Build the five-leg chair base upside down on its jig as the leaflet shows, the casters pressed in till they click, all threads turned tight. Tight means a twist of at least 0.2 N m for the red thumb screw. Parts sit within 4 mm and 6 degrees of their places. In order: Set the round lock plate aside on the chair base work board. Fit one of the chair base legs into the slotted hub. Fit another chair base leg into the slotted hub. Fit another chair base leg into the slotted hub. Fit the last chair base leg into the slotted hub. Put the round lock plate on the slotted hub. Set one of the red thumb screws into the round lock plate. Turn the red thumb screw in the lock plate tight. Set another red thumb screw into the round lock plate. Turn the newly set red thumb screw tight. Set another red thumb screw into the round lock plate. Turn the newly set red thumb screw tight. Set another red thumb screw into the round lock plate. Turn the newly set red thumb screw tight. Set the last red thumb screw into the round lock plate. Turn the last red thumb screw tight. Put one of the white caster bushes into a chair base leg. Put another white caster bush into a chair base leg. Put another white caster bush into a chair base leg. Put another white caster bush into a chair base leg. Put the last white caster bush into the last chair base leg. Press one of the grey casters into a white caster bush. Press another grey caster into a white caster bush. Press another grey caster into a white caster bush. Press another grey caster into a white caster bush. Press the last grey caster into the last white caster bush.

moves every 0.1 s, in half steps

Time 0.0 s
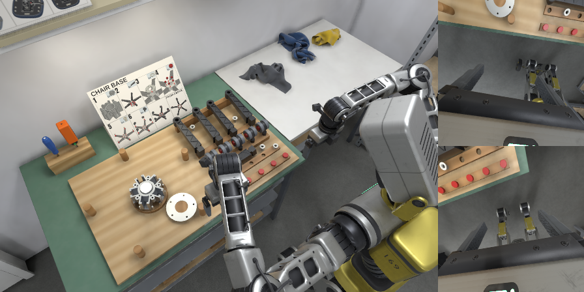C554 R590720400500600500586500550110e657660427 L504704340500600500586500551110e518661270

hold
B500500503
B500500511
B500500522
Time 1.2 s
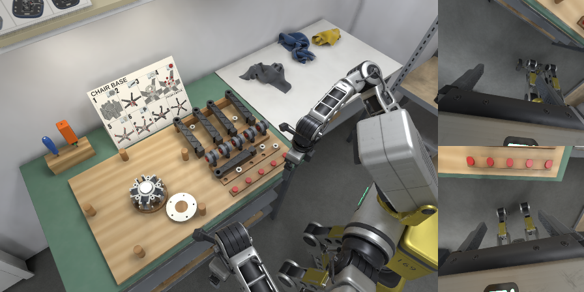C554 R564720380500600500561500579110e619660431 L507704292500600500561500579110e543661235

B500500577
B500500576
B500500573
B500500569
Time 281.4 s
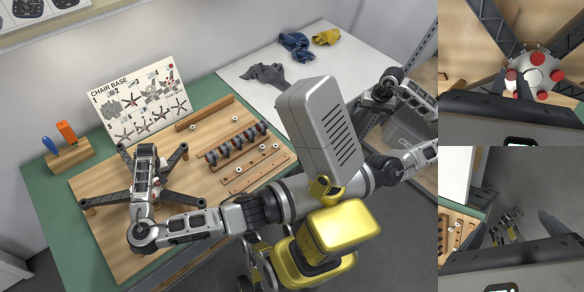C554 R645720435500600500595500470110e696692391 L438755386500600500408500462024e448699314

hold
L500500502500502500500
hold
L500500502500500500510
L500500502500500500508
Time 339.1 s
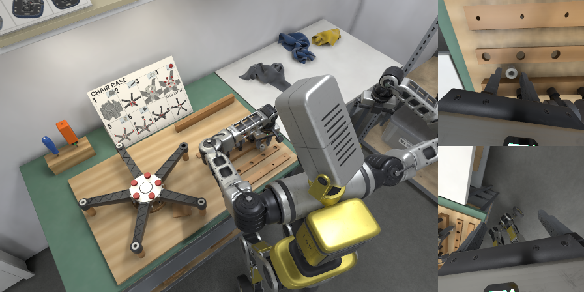C554 R645720435500600500595500470110e696692391 L549771441500600500407500464039e493715396

L500512500
hold
L500502500
L500500500500500500495
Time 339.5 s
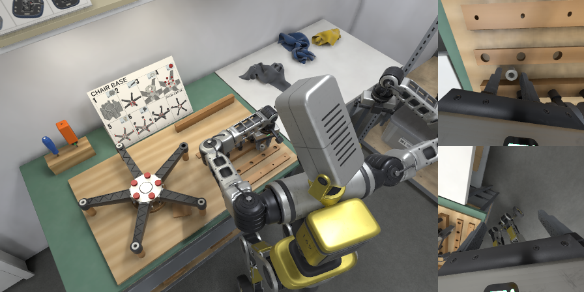C554 R645720435500600500595500470110e696692391 L549772441500600500407500464039e493715395

hold
L500500500500500500495
L500500500500500500495
L500500500500500500495
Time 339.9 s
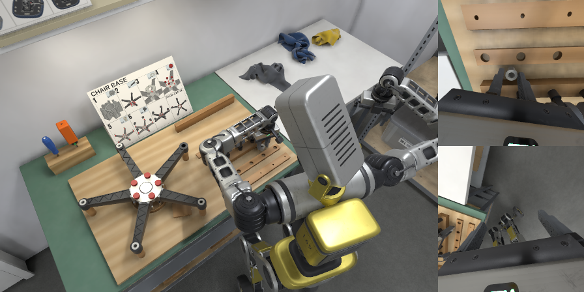C554 R645720435500600500595500470110e696692391 L549772441500600500407500464026e493715395

L500500500500500500495
L500500500500500500495
hold
hold
L500500500500500500495
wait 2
L500494500
L500484500
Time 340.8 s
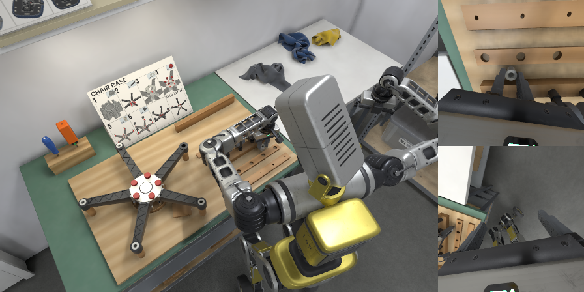C554 R645720435500600500595500470110e696692391 L549772441500600500407500464024e493715395

L498470500
L496458500
L490442499500498500500
L480430498500494500500
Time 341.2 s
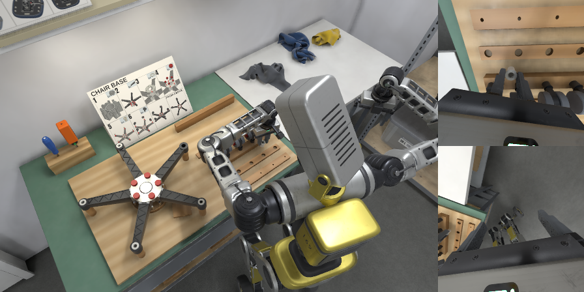C554 R645720435500600500595500470110e696692391 L548762441500600500407500464024e492711396

L460424493500490500500e465458492
L439422491500484500500
L419426491498478500500
L403438487498472502500
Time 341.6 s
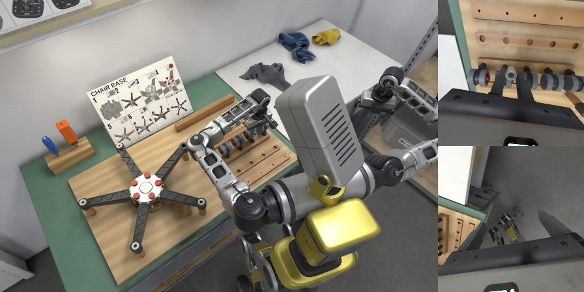C554 R645720435500600500595500470110e696692391 L535745439501600500412501453024e482703392

L391452485500470502500e429462452
L385462485500470500500e428458443
L383472485498468500500
L381482484498466500500
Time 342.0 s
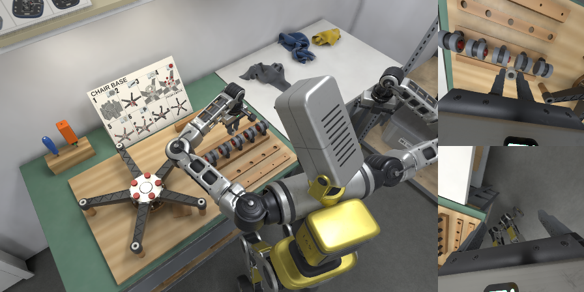C554 R645720435499600500595500470110e696692391 L510736436500600500426500433024e466696380

L379488486500466502500
L379496486500468502500
L381506484500468502500
L383512485500468500500e468496446
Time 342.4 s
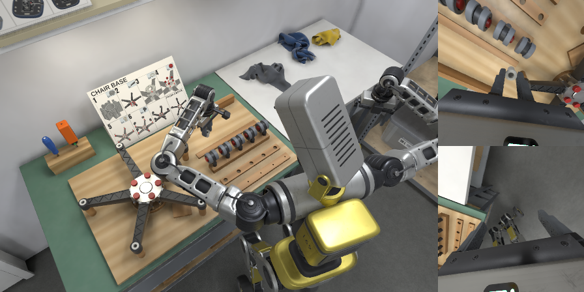C554 R645720435499600500595500470110e696692391 L484735433500600500445500416024e457696368

L397518486500472500500
L415524488500476502500
L436530493500482502500
L454532495500488500500
